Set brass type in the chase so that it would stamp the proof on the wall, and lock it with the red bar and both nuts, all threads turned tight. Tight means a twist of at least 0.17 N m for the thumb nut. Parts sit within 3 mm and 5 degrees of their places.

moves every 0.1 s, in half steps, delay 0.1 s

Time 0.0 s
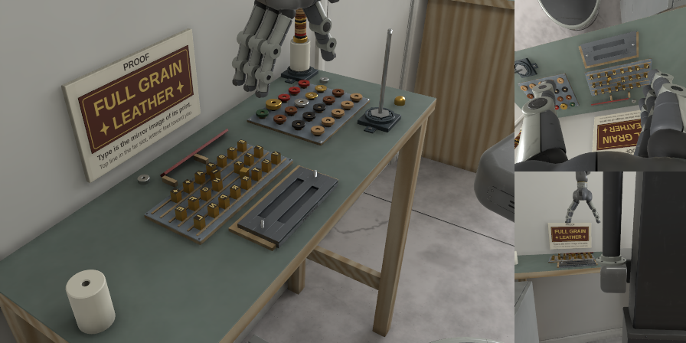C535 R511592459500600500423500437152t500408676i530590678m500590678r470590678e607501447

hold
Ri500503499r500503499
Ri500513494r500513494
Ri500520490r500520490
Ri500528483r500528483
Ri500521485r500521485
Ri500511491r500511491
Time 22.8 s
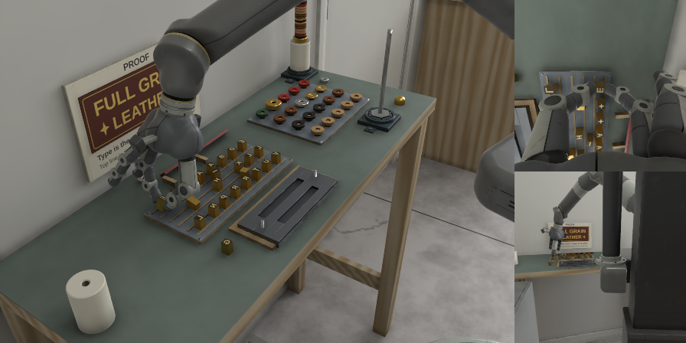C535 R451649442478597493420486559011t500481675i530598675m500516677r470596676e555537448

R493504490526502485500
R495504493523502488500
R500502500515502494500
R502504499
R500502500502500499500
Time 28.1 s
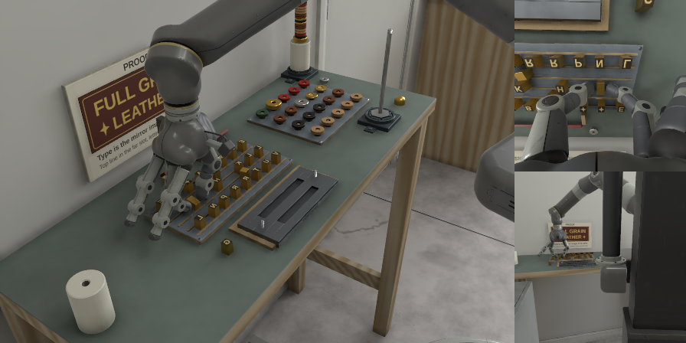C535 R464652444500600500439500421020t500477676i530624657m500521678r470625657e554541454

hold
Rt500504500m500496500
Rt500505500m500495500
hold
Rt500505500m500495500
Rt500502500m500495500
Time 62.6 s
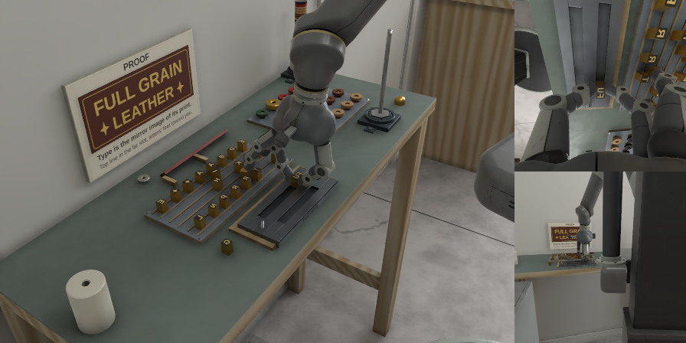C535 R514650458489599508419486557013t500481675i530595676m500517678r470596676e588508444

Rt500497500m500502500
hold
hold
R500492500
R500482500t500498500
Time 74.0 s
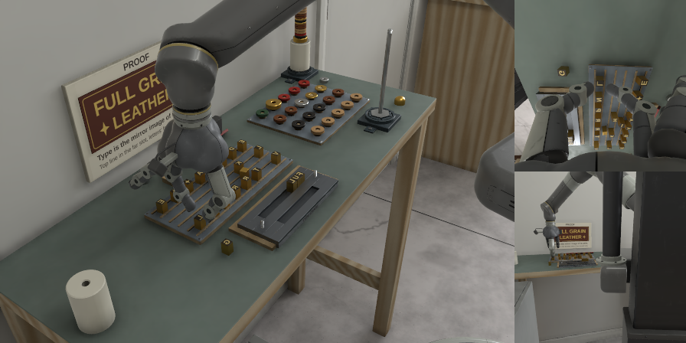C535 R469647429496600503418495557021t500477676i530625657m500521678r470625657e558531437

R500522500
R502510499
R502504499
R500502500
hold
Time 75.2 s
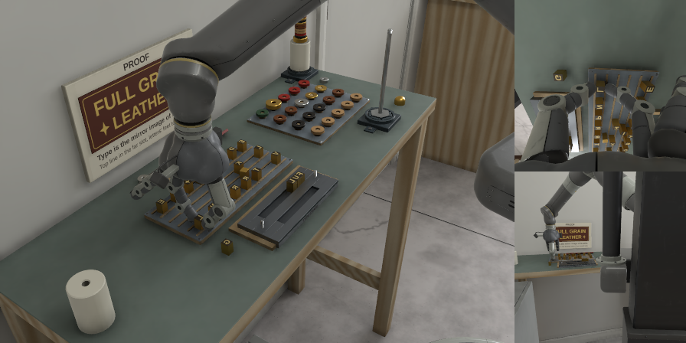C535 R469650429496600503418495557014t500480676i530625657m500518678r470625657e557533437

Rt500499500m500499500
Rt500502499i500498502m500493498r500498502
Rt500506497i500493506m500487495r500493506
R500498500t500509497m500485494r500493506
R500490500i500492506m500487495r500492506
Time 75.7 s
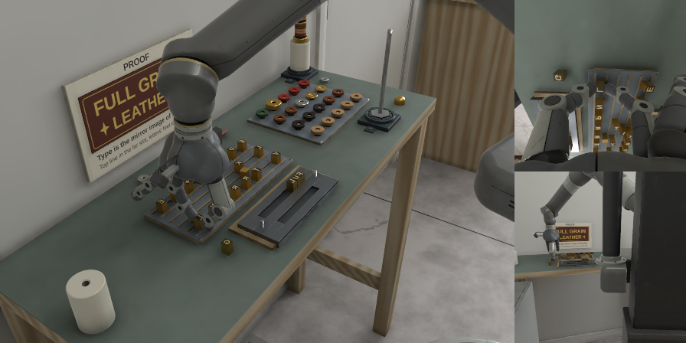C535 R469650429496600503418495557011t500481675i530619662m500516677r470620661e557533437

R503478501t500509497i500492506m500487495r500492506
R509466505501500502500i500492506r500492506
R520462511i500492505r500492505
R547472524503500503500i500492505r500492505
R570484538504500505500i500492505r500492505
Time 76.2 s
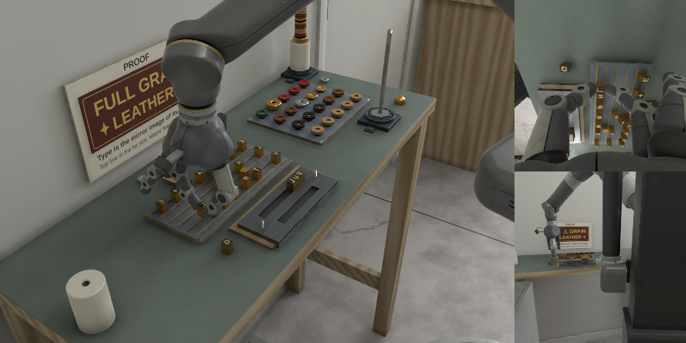C535 R474643432494600504418493557011t500482675i530607670m500516677r470608670e564526438

R587492546505502507500i500492505r500492505
R595498549506502508500r500492504
R596500548506502508500
R595500549505500507500
R585500547507500506500r500496501
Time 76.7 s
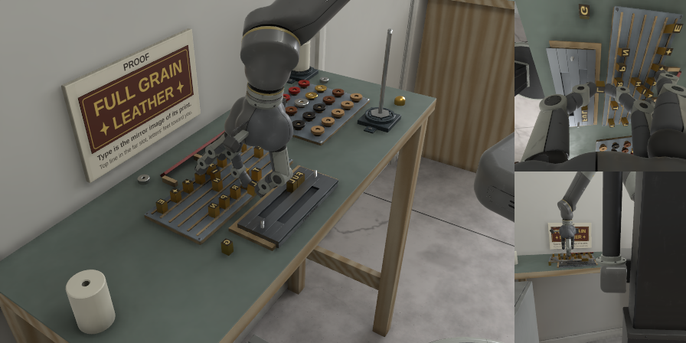C535 R498642445486599509419483557011t500482675i530600675m500516677r470597675e584510440

R573500539506502504500
R549500523503502503500
R525502513
R507506506
R501510502
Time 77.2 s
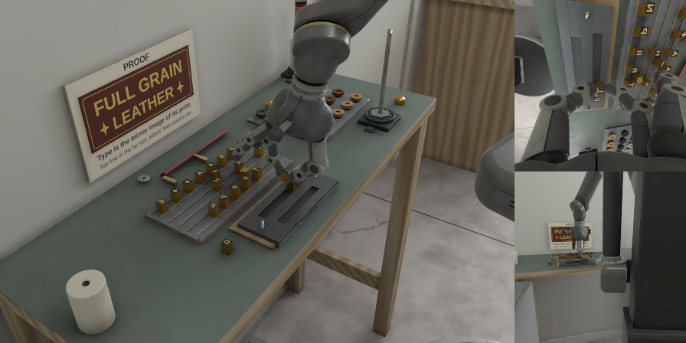C535 R510643452483598512421479557011t500482675i530600675m500516677r470594676e592506440

hold
R500502500
hold
hold
hold
R502510499
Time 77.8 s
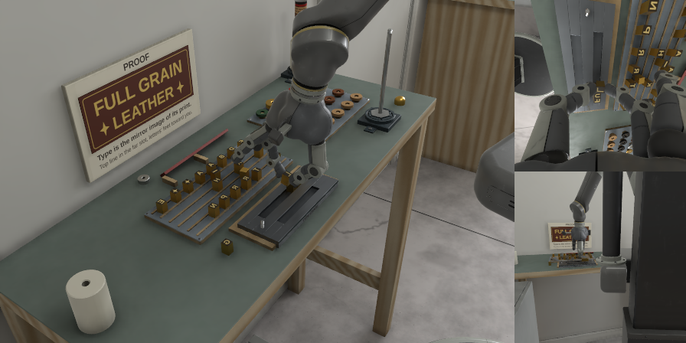C535 R510644452483598512420480557011t500482675i530600675m500516677r470594676e591506440

R503520501500498500500
R503524501
R503518501
R501512502
R501506502
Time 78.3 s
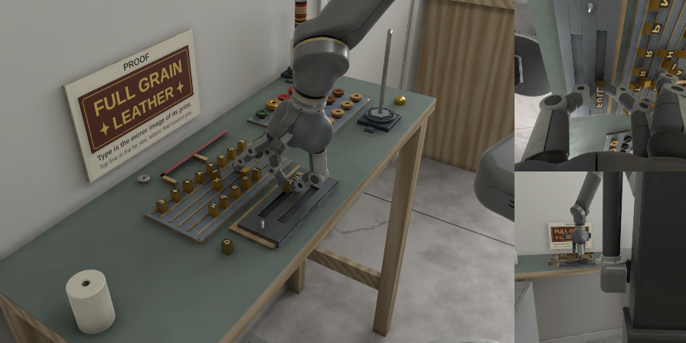C535 R510649452483598512420480556011t500482675i530600675m500516677r470594676e588508441

R502502499499500498500
R504502498
R501502502496500495500
R500502504494500492500
R498504505494500492500
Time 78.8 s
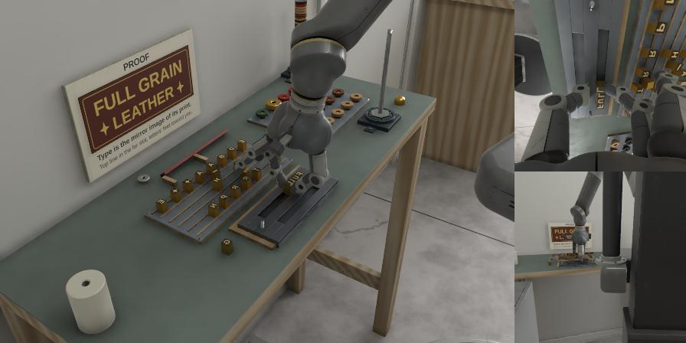C535 R510649452487599509419484557011t500482675i530600675m500516677r470594676e587509443

R499504503495500493500
hold
hold
Rt500506498m500490497
Rt500502499m500496499
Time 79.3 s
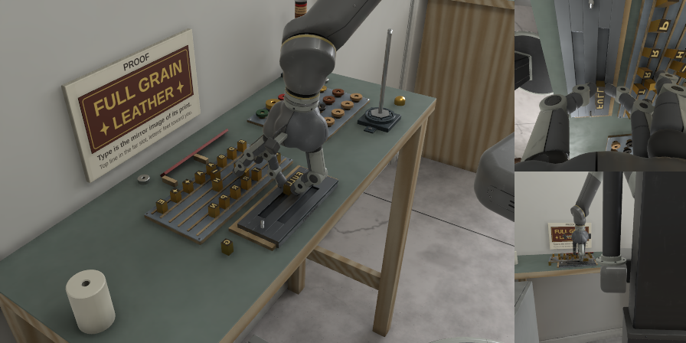C535 R510650452490599507419488557011t500482675i530600675m500516678r470594676e585510444

Rt500499500m500501500
Rt500497500m500502499
Rt500497500m500502499
R500500500
Rt500497501i500502499r500502499
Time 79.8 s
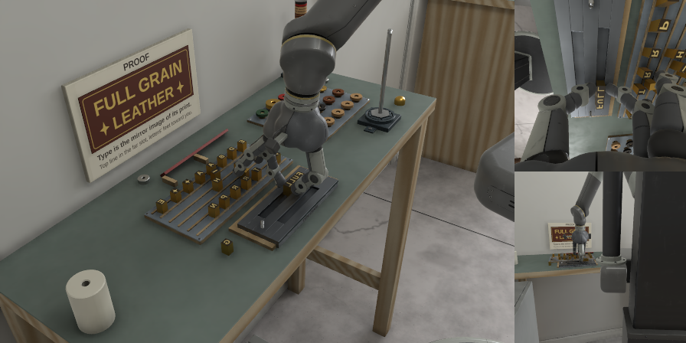C535 R510650453490599507419488557016t500481675i530600675m500520677r470594676e585510444

R500492500
R500482500
R500476500t500499500
R498474501t500499500i500509494r500511495
R497478503500494500500i500513491r500515492
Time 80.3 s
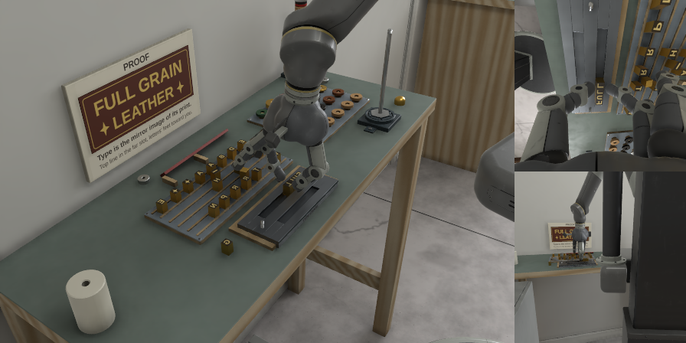C535 R510645453490599507419488557018t500478675i530603673m500520677r470598674e588508444

R493484505499484498500t500499500i500518488m500501500r500520488
R486490513498464494500i500515489m500501501r500518488
R476498519496446491500i500510492r500513490
R469502524496432491500i500505495r500508494
R467500525497426493500
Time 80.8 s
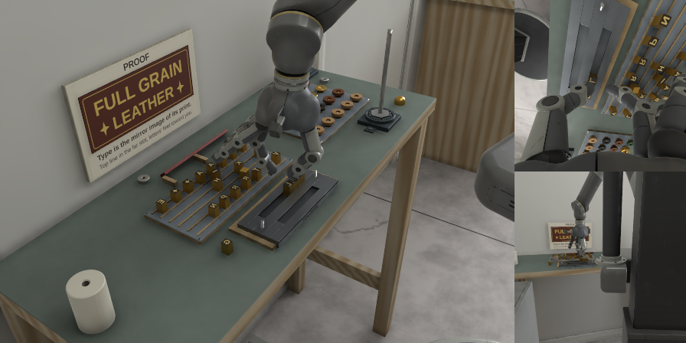C535 R505643456494600502402493521020t500478676i530622659m500521678r470622659e585511451

R467498525500424494500i500502498
R467500525500422496500
R466502523501422497500
R466500523501424497500
R468498522500424500500
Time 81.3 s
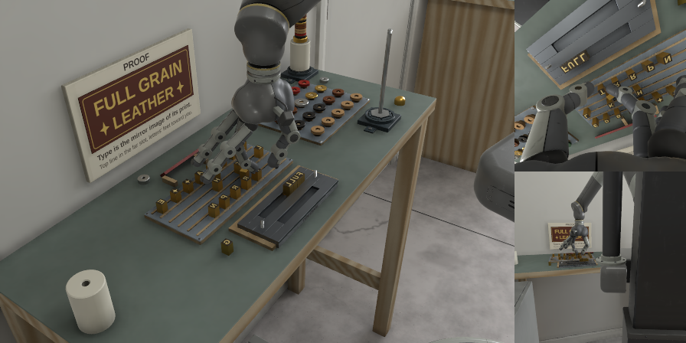C535 R496643463498600499413498450020t500478676i530625657m500521678r470624657e579518461

R469500524500424500500
R473500522501432502500
R475500517499442503500
R485502511498462501500
R492504508500480500500
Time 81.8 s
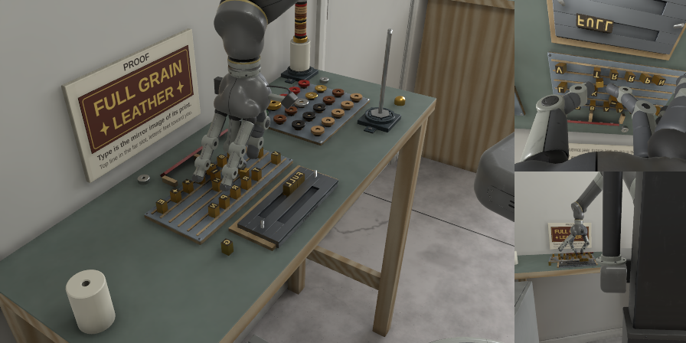C535 R489643468499600497455497411020t500478676i530625657m500521678r470624657e575524469

R497506503500492500500
R498508501
R500506500
R502504499
hold
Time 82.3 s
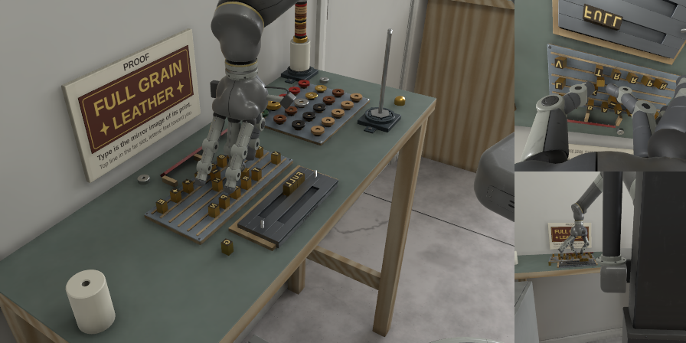C535 R489645468499600497458497409020t500478676i530625657m500521678r470624657e574525470

hold
hold
R500510500500498500500
R498518501500496500500
R498522501
R500518500
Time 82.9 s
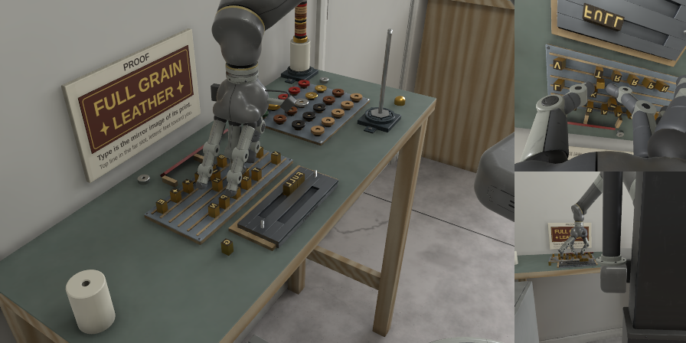C535 R488647468499600497460497409020t500478676i530625657m500521678r470624657e573527471

R502514499
R501508502
R501506502
R500504500
hold
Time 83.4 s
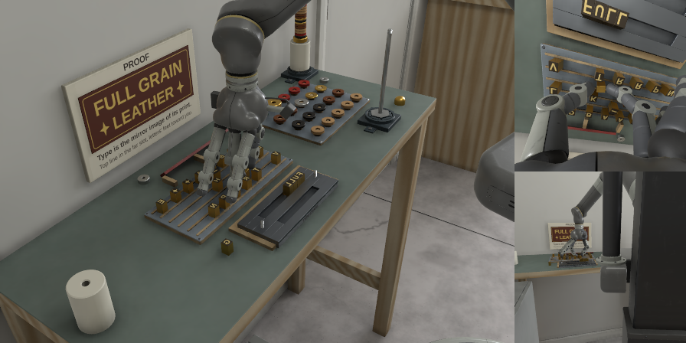C535 R489651468499600497460497409020t500478676i530625657m500521678r470624657e572528471

R500500500
hold
hold
Rt500504500m500495500
hold
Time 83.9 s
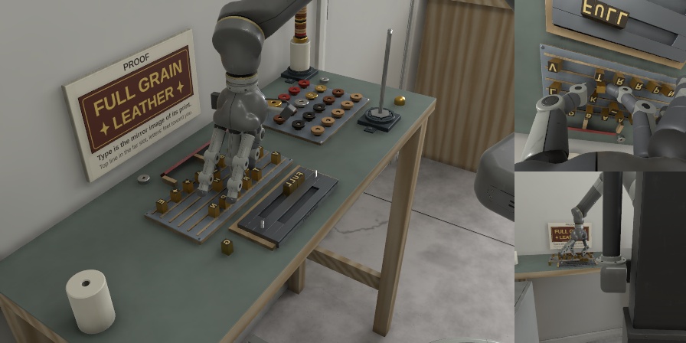C535 R489651468499600497460497409020t500478676i530625657m500521678r470624657e572528471

Rm500494500
Rt500504500m500494499
Rt500502499i500499501m500495498r500499501
Rt500506498i500495504m500490496r500496503
Rt500509496i500493506m500485493r500492506
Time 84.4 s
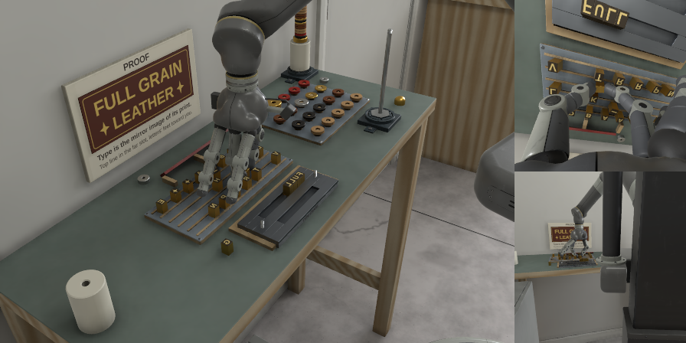C535 R489651468499600497460497409012t500481676i530623658m500516678r470623659e572528471

Ri500492506m500486494r500493506
R500494500t500510496i500492506m500485494r500492506
R500486500t500509497i500492506r500492506
R500476500i500492505r500492506
R500470500i500492505r500492505
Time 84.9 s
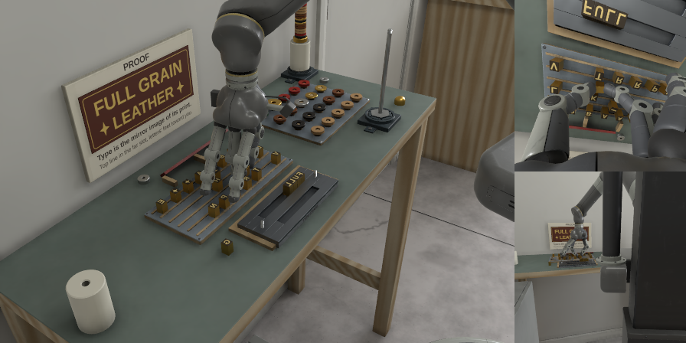C535 R488648468499600497460497409011t500481675i530611667m500515678r470611668e573526470

R502472499500504500500i500492505r500493505
R505480496500510500500i500492504r500496502
R509486490500524500500i500492504r500497502
R516490482502546499500i500493504r500501499
R524494475502564499500
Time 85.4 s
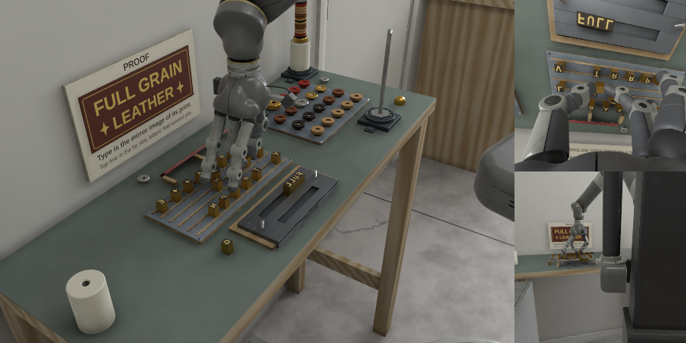C535 R491643466498600498442497419011t500481675i530599674m500515678r470601674e576522467

R527496471500572500500i500495503
R528498473498576501500
R528498473498578501500
R530500472497578503500
R531500470499578507500
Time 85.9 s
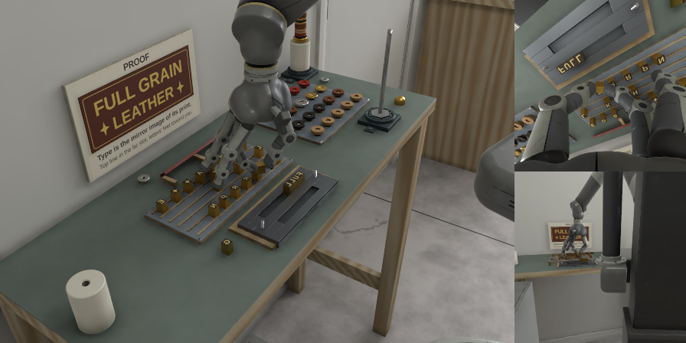C535 R498642458496600499403495477011t500481675i530595676m500515678r470602674e581515457

R531498472499576509500
R531498470500574511500
R531500470503572512500
R528500473505564513500
R521500478505550511500
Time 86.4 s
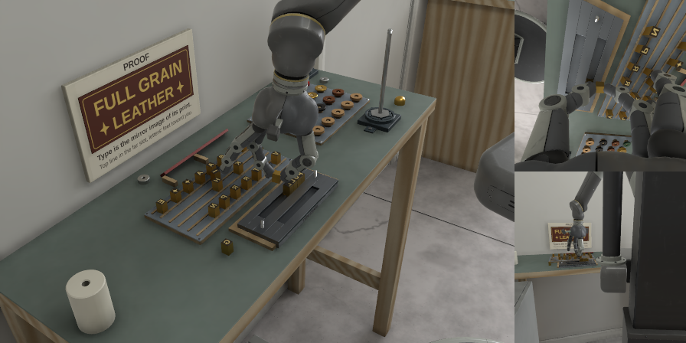C535 R506642451486599507411484544011t500481675i530595676m500515678r470602674e589508444

R513500486503532507500
R506504493503516501500
R502508499502506499500
R500508500
R500506500
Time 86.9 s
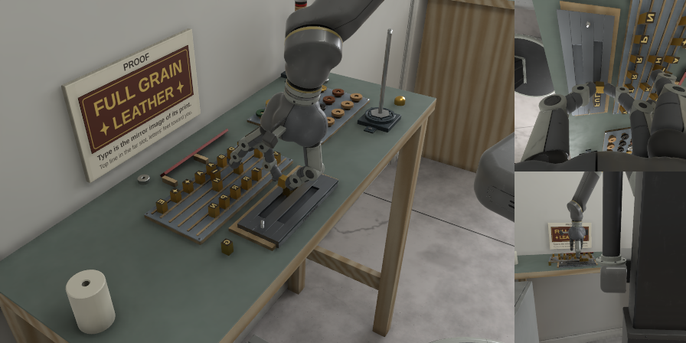C535 R508644449485598511420481557011t500481675i530594676m500515678r470602674e590507440

hold
R500500500
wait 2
Ri500507497m500486495r500503498
hold
Ri500507497
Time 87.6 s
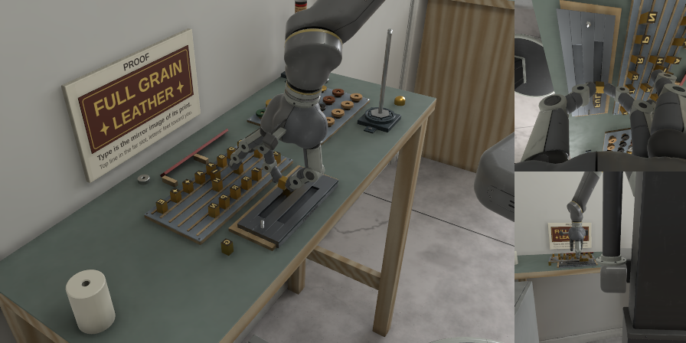C535 R508644449485598511420481557011t500481675i530598675m500515678r470602674e589507440

Ri500507496r500503498
Ri500506496
Ri500506496r500503498
Ri500506496r500503498
Ri500506496
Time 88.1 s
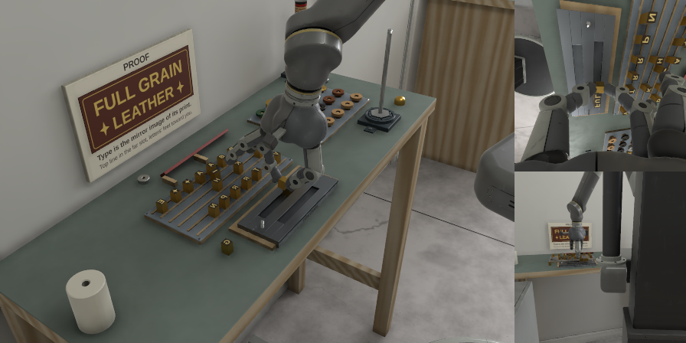C535 R508644449485598511420481557011t500481675i530607670m500515678r470600675e589507440

hold
hold
R501510502498502501500
R501520502
R501522502499500498500
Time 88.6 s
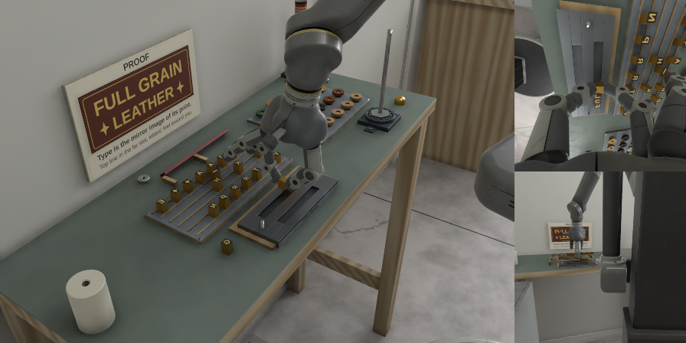C535 R508646449484598511420481558011t500481675i530612667m500515678r470599675e588508440

R501518502
R501512502500500500500
R503508501
hold
R504502498499500498500
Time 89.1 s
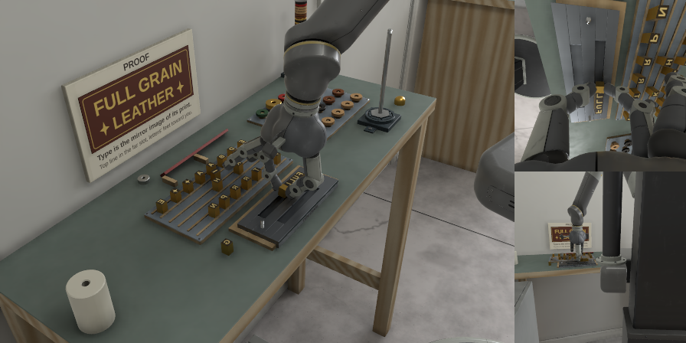C535 R508649449485598511420482558011t500481675i530612666m500515678r470599675e586509440

R501502502495500493500
R498502505491500489500
R498502505491500489500
R497502503494500492500
hold
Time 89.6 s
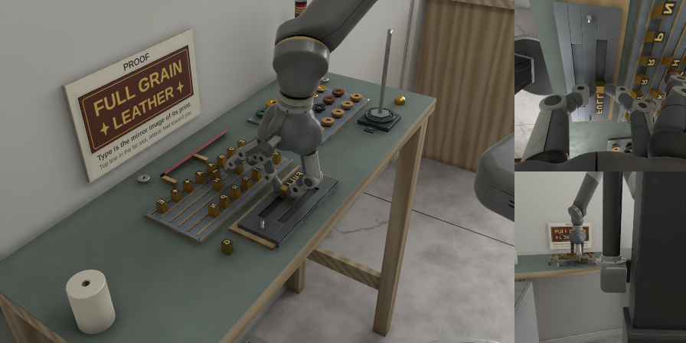C535 R508650450492600505419491558011t500482675i530612666m500516678r470599675e583511444

hold
Rt500506498i500505497m500489496r500502499
Rt500502499i500502499m500496499r500501500
Rt500499500i500498501m500501500
Rt500498500m500502500
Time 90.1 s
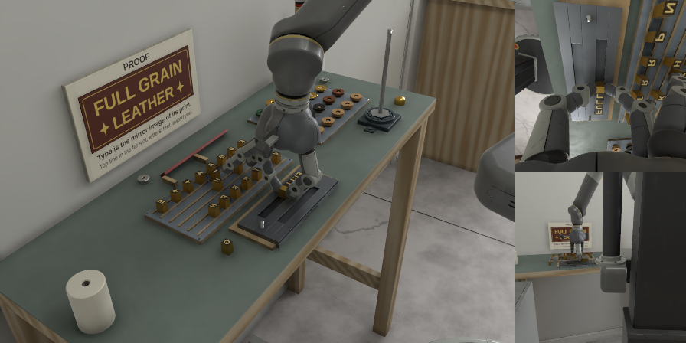C535 R508650450493600505419492558013t500481675i530614666m500517679r470600675e583511445

Rt500496500i500498501m500503499r500499500
Rr500498501
Rt500496500i500503498m500503499r500505497
Rm500502500r500507496
hold
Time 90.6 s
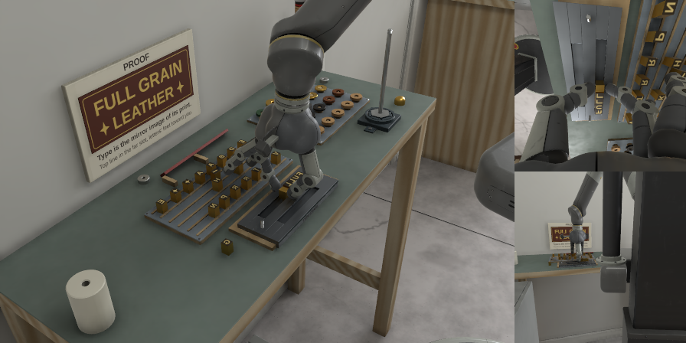C535 R508650450493600505419492558020t500478675i530614665m500521678r470602674e583511445

R500492500t500498501
R500484500t500498501
R501476502t500500501i500505497r500509494
R500474500t500501500i500507495r500514490
R495476493i500507494
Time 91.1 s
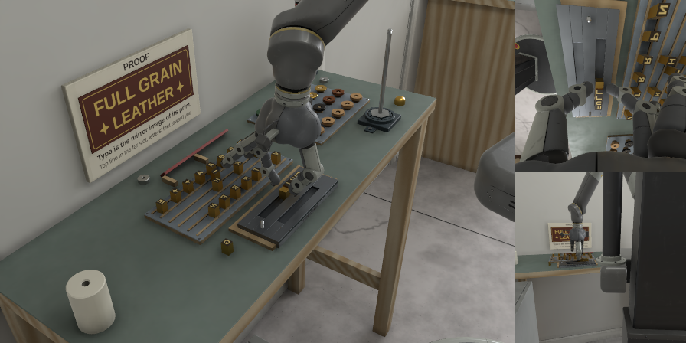C535 R508645450493600505419492558021t500476676i530620662m500521678r470612667e585510444

R487482484i500504496r500510492
R472492464499502498500i500505496r500507494
R457498444499504498500i500505496r500506495
R444500430499504498500
R439500424i500503497
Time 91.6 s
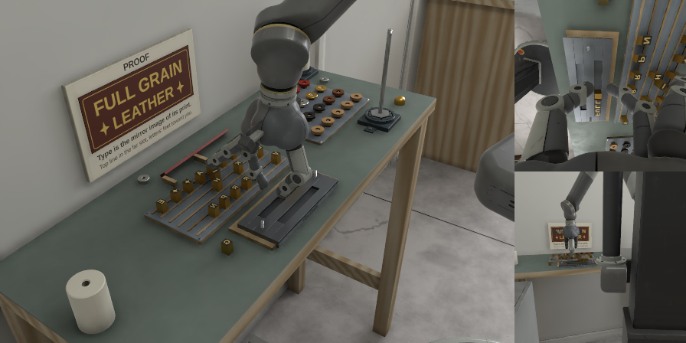C535 R499643438495600504420493560021t500477676i530623659m500521678r470624658e580513440

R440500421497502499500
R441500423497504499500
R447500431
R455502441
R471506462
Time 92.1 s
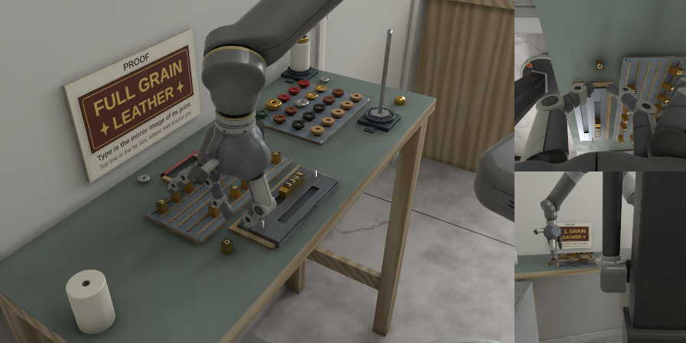C535 R484643418496600504422495562021t500477676i530624657m500521678r470625657e568521432

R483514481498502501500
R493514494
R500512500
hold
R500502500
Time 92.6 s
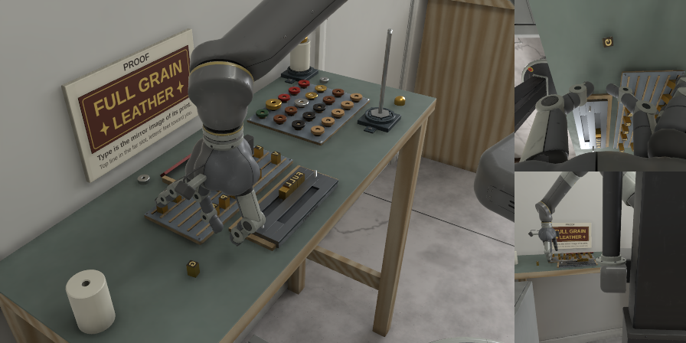C535 R482646416496600503422495563021t500477676i530624657m500521678r470625657e566523431

hold
hold
hold
R496490495500496500500
R486482487500492500500
R465482469500484500500
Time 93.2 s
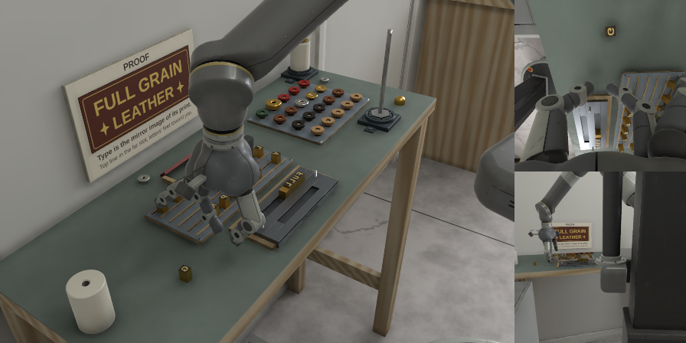C535 R481645415496600503421495561021t500477676i530624657m500521678r470625657e565524431

R450490454499478498500
R445496447500474500500
R448500450501476502500
R464506467501484502500
R482514484501490502500
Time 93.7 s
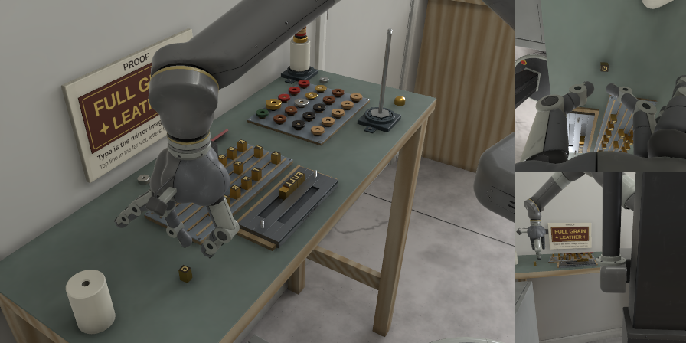C535 R468643403496600502410495544021t500477676i530624657m500521678r470625657e557534426

R493516494
R499510498
R501506502
hold
hold
